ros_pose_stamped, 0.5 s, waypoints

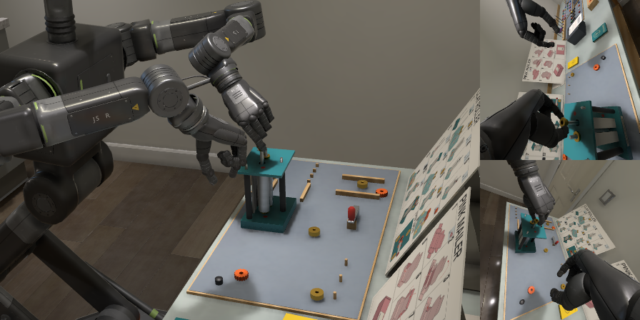R 481 -239 245, 0 0 -100, 65 76 0, 14, tips 15 26 124, 15 67 125, 6 43 74, -10 40 66, -22 39 60. L 480 -13 202, 36 22 -90, -59 81 -4, 7, tips 15 -32 124, 15 -61 125, 7 -45 62, -10 -43 56, -22 -42 51. Base. Camera 895 -1253 821, -31 84 -45, 94 32 -6
right_pose: {position: {x: 0.4809, y: -0.2387, z: 0.2445}, orientation: {x: 0.343, y: 0.939, z: 0.000, w: 0.000}}
right_gripper: {position: 0.0138}
right_thumb: {thumb_x: 0.0149, thumb_y: 0.0264, thumb_z: 0.1240}
right_index: {index_x: 0.0154, index_y: 0.0673, index_z: 0.1252}
right_middle: {middle_x: 0.0062, middle_y: 0.0432, middle_z: 0.0739}
right_ring: {ring_x: -0.0096, ring_y: 0.0398, ring_z: 0.0663}
right_little: {little_x: -0.0215, little_y: 0.0394, little_z: 0.0595}
left_pose: {position: {x: 0.4803, y: -0.0127, z: 0.2018}, orientation: {x: -0.305, y: 0.927, z: 0.051, w: 0.213}}
left_gripper: {position: 0.0067}
left_thumb: {thumb_x: 0.0152, thumb_y: -0.0317, thumb_z: 0.1240}
left_index: {index_x: 0.0154, index_y: -0.0613, index_z: 0.1253}
left_middle: {middle_x: 0.0069, middle_y: -0.0454, middle_z: 0.0625}
left_ring: {ring_x: -0.0101, ring_y: -0.0434, ring_z: 0.0556}
left_little: {little_x: -0.0221, little_y: -0.0419, little_z: 0.0511}
base: {forward: 0.0000, left: 0.0000, turn_left: 0.000}

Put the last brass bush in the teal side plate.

right_pose: {position: {x: 0.4810, y: -0.2387, z: 0.2445}, orientation: {x: 0.344, y: 0.939, z: 0.000, w: 0.000}}
right_gripper: {position: 0.0142}
right_thumb: {thumb_x: 0.0147, thumb_y: 0.0264, thumb_z: 0.1240}
right_index: {index_x: 0.0153, index_y: 0.0664, index_z: 0.1252}
right_middle: {middle_x: 0.0062, middle_y: 0.0431, middle_z: 0.0740}
right_ring: {ring_x: -0.0096, ring_y: 0.0398, ring_z: 0.0659}
right_little: {little_x: -0.0214, little_y: 0.0395, little_z: 0.0595}
left_pose: {position: {x: 0.4803, y: -0.0123, z: 0.1841}, orientation: {x: -0.305, y: 0.927, z: 0.047, w: 0.214}}
left_gripper: {position: 0.0000}
left_thumb: {thumb_x: 0.0161, thumb_y: -0.0432, thumb_z: 0.1208}
left_index: {index_x: 0.0175, index_y: -0.0502, index_z: 0.1217}
left_middle: {middle_x: 0.0068, middle_y: -0.0450, middle_z: 0.0628}
left_ring: {ring_x: -0.0102, ring_y: -0.0436, ring_z: 0.0554}
left_little: {little_x: -0.0217, little_y: -0.0419, little_z: 0.0513}
base: {forward: 0.0001, left: -0.0001, turn_left: 0.000}
